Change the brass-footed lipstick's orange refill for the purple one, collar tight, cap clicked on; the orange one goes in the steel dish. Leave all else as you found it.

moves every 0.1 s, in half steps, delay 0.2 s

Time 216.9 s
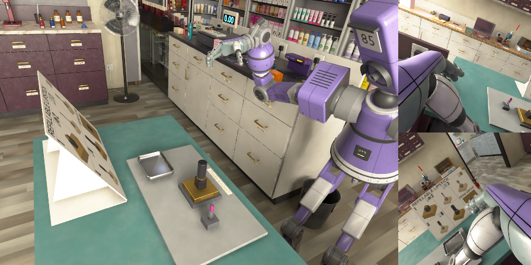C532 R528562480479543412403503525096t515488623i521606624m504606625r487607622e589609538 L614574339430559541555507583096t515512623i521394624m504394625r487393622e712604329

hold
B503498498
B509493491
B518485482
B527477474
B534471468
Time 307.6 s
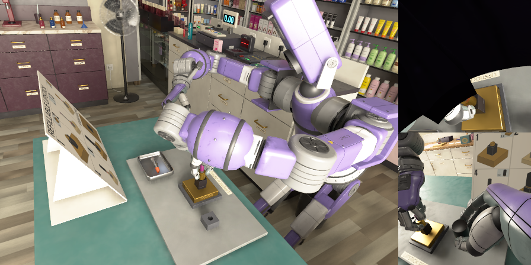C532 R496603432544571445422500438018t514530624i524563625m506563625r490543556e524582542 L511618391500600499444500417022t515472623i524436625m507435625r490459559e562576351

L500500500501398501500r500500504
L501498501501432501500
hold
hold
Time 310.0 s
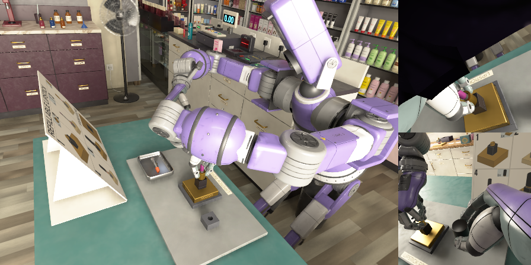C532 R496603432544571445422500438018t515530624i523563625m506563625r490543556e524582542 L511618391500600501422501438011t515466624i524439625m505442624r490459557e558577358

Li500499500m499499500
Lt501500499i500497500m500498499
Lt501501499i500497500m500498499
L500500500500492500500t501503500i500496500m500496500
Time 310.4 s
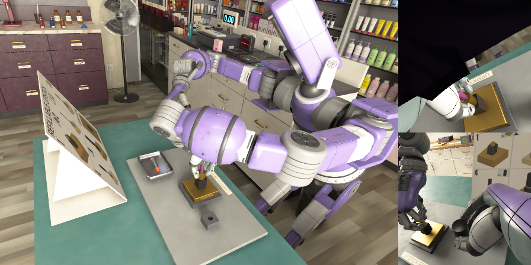C532 R496602432544571445422500438018t515530624i523563625m506563625r490543556e524582542 L511618391500600500421500438015t515470624i524438625m504441625r490459559e558577358

L500500500500454500500t501503500i500499500m500496500e523494467
L500500500500416500500
L500498497500394500500t500501500i500500501m501498500r500501503
L501498499501390501500m501498501r500501505e582498418
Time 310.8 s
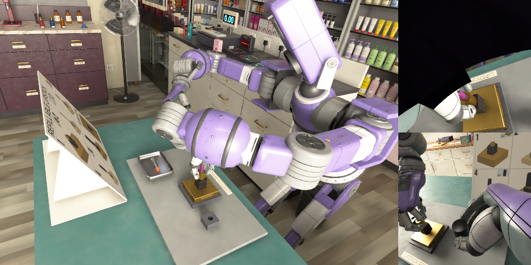C532 R496602432544571445422500438018t515530624i523563625m506563625r490543556e524582542 L511618391500600500436500423022t516472624i524435625m504436624r490459559e560576355

L500498500501388501500i500499500m501499501r500500505
L500498500501396501500m501499501r500500504e580480440
L501498501503434500500
hold
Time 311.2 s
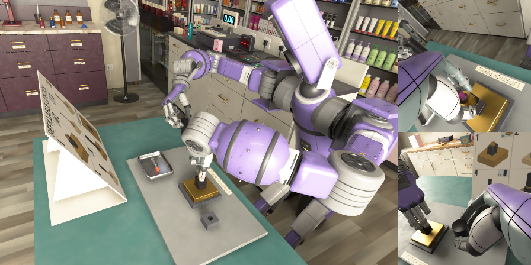C532 R496602432544571445422500438018t515530624i523563625m506563625r490543556e524582542 L511618390500600499500499400024t516473624i524434626m505434625r490460563e575576339

L499500501503494500500
hold
L500500500
Lt499499500i500502500m500503500
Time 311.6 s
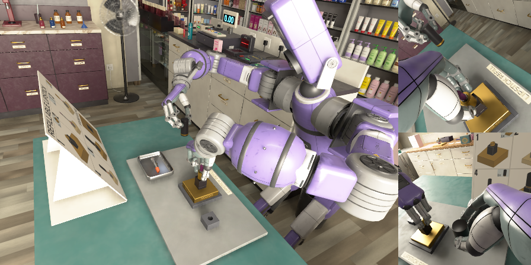C532 R496603432544571445422500438018t515530624i523563625m506563625r490543556e524582542 L511618391500600500529500404024t516473624i524434625m506434625r490460566e581574335

Lt499496500i500504500m500505500
L500500500499502501500i500504500m500505500
Lt500497500i500504500m500505500
L500500500500500500500t500502500i499504500
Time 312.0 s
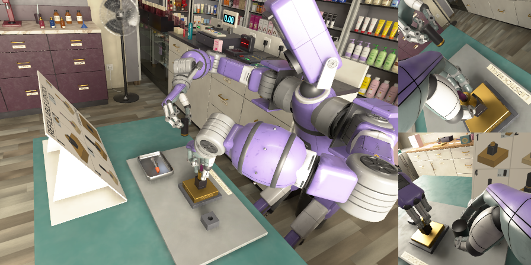C532 R496602432544571445422500438018t515530624i523563625m506563625r490543556e524582542 L511618391500600500529500404019t515471624i524437625m506438625r490460566e581574335

Lt501490497i499504498m500505497r500499499
Rt503525491 L500502500500506500500t502478493i498509497m500509495r500500497
L501500499500542500500t503472489i498512495m500513493
L500500500500584500500i498513495r500500497e438514543
L499500501499606499500t503475490i497514495m499514493r500500497
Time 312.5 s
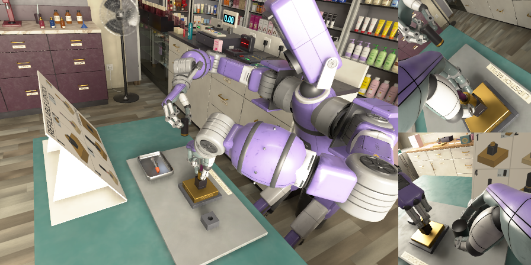C532 R496602432544571445422500438018t515530624i523563625m506563625r490543556e524582542 L511618391500600500527500404014t515469623i524439625m506441625r490460564e581574335

L501500501499610499500t504471488i497516494m498516492
L501500501500610500500t504469485i497517493m499517491r500500497e428500581
L500500500500602500500t505466484i497518492m500517491
L500498500499566499500t504468485i496516493r500499497
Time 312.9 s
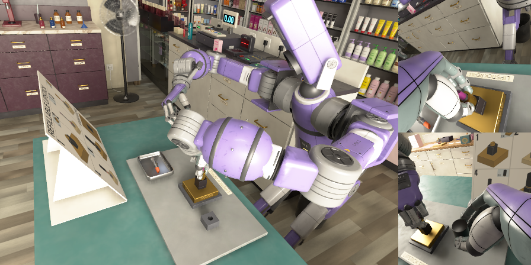C532 R496602432544571445422500438018t515530624i523563625m506563625r490543556e524582542 L511618390500600500460500408012t515467623i524440625m505441625r490460561e566577347

Lt503470487i496515494m499515493
L501498499497504500500t502472488m500514493
Lt501474489i497514495m500512494r500499499
Lt500480493i497510497m499509496
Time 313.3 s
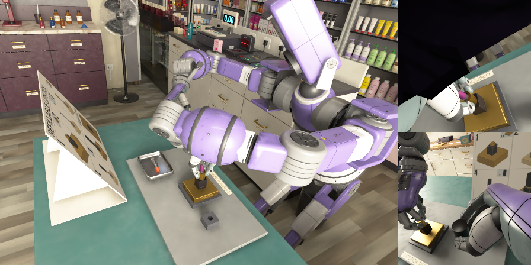C532 R496602432544571445422500438018t515530624i523563625m506563625r490543556e524582542 L511618391500600501422501438011t516467624i524440625m506442625r490459557e558577358

Lt500493498i499504499m500503499
Lt500501500i501500500m500499500r500501501
L501500499i500499500
Lt500501500i500498500m500499500
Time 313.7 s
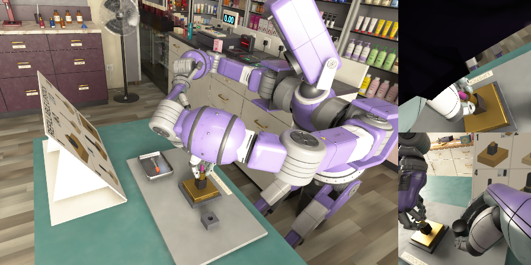C532 R496602432544571445422500438018t515530624i523563625m506563625r490543556e524582542 L511618391500600500422501438013t516468624i524439625m506441625r490458556e558577358

Lt500501500i500498500m500498500
L500500500500492500500t500503499i500496499m500496499
L500500500500458500500t501504499i500498499e526500466
L500500500500420500500t500502500i500499500m500497500r500500501
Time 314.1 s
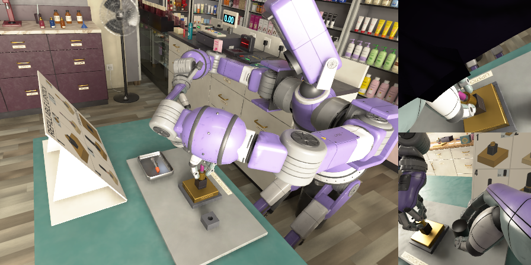C532 R496602432544571445422500438018t515530624i523563625m506563625r490543556e524582542 L511618391500600500422500437018t516470624i525437625m506438626r490459557e558576358

L501500499500396500500i500499501r500501504e569496420
L500500500501392501500t499500501r500501506
L500498500501394501500i499499500m500499500r500501506
L500498500501392501500r500500504e584484436
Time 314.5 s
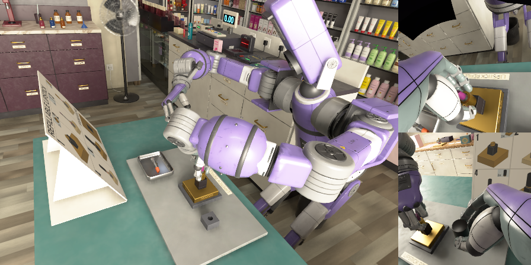C532 R496602432544571445422500438018t515530624i523563625m506563625r490543556e524582542 L511618390500600499469499405024t516473624i525434625m506434625r490460560e566576347

L500498500501394501500
L501498501501394501500r500499502e571454465
L500498503503400503500
Rt502525491 L501498501503410503500e540430498
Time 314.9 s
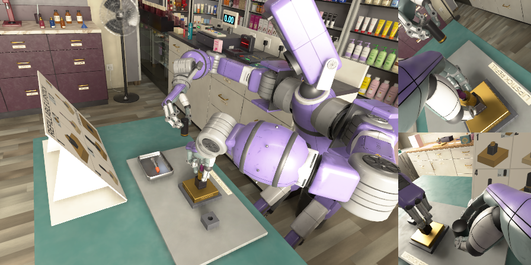C532 R496602432544571445422500438018t515530624i523563625m506563625r490543556e524582542 L511618390501600499544498410024t516473624i524434625m506434625r490460565e582573335

L501498501501434501500
L500496500501468501500
hold
L499502499500498500500
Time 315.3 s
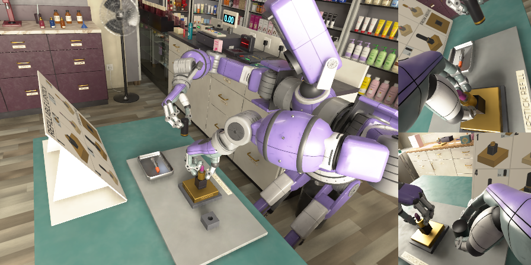C532 R496602432544571445422500438018t514530624i523563625m506563625r490543556e524582542 L511618391500600500585500447025t516473624i524434625m506434625r490459566e590560333

L500500500
hold
hold
L500500500500502500500t499496500i500504500m500505500
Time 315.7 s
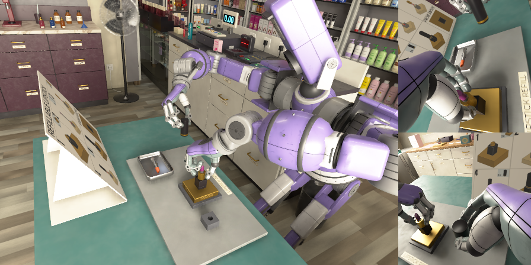C532 R496602432544571445422500438018t514530624i523563625m506563625r490543556e524582542 L511618391500600500586500448025t516473624i524434625m506434625r490459566e591560333

hold
Lt500496500i500504500m500505500
Lt500501500i500504500m500505500
Rt504525490 Lt500501500i500504500
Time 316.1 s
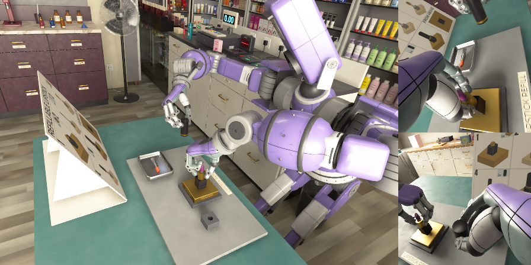C532 R496602432544571445422500438018t514530624i523563625m506563625r490543556e524582542 L511618391500600500585500448018t515471624i524437625m506438625r490459566e591560333

L500500500500504500500t501485496i499506498m500506497r500500498
L500502500500534500500t503470488i498512495m500512493r500500497
L501502499500568500500t505461481i497517492m499516490
Rt505526490m499490496 L500500500500590500500t503465483m499516491r500500497
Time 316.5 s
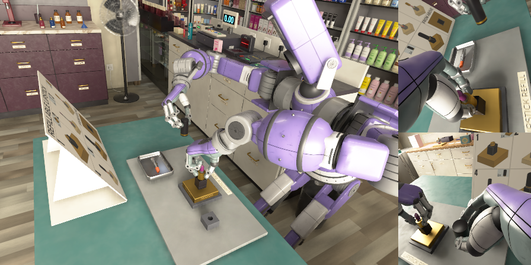C532 R496602432544571445422500438018t514530623i523563625m506563625r490543556e524582542 L511618391500600500583500444014t515469624i524440625m506441625r490459565e590560333

L499500501500600500500t501465483i497519492m499517491r500500497
L499500501500604500500t498470487i497517493m500515493
L500500503500606500500t497468485i496518492m501515492r500500497e423528548
Rt504526490i498483493 L500500503500608500500t496471487i495518493m502512494
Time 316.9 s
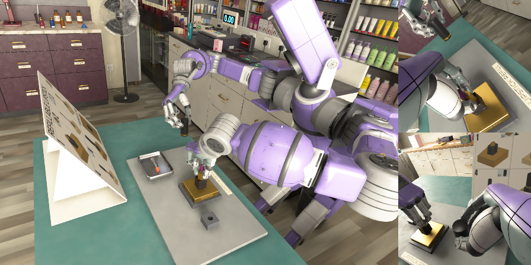C532 R496602432544571445422500438018t515530623i523563625m505563625r490543556e524582542 L511618390500600500533500406010t520466623i525440625m504443624r490459561e584572334

L503500506499610499500t492476490i496515495m502510495r500499497e418502574
L507498504499610499500t489478491i496515495m501506497r500499497
L507498501497608500500t484481492m501502498
Rt504528489i498482493m500490496 L506498500496580499500t481485493i498514495m501498500r500499498
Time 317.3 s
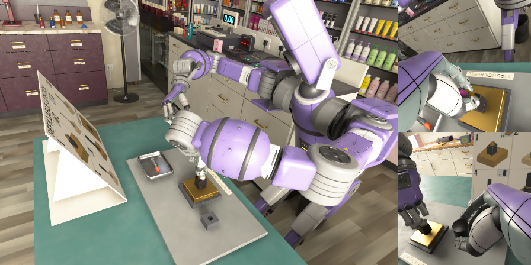C532 R495602432544571445422500438018t515530623i523563625m505563625r490543556e524582542 L510618391499600501458501409005t528463623i524436626m505448623r490459558e568576345

L506498500496538499500t484486494i499514496m501494502
Lt498489496i498516495m501492504r499499499
Lt511490498i498511497m500503499
L501500493497500500500
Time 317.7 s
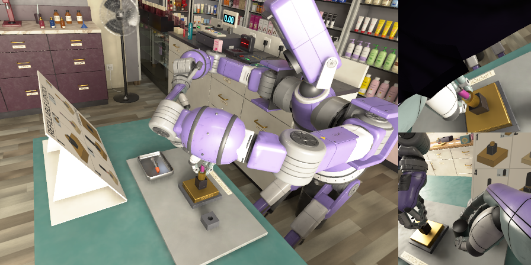C532 R496603433544571445422500438018t514530623i524563625m505563625r490543556e524582542 L511618392500600501422501437000t504457619i524440625m506446623r490458556e558577358

Lt512494499i499507498m500503498r500500501
Lt509506502i500499499m500493501r501501505
Lt507517504i500490500m500484502
Lt507520503i500488500m500483502r501503507
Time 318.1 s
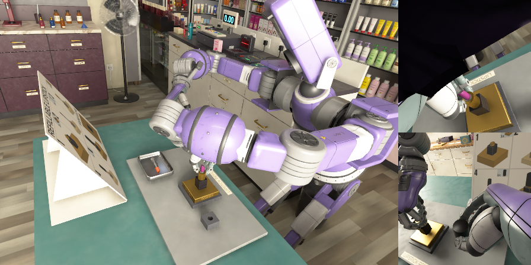C532 R496602433544571445422500438018t514530623i525563625m505563625r490543556e524582542 L511618392500600502422501438000t506458621i524440625m506446623r489457556e558577358

Lt510518502i500489500r500502507
L500500497i500495500
L499486499t502502500i500499500
L499464499e502476504
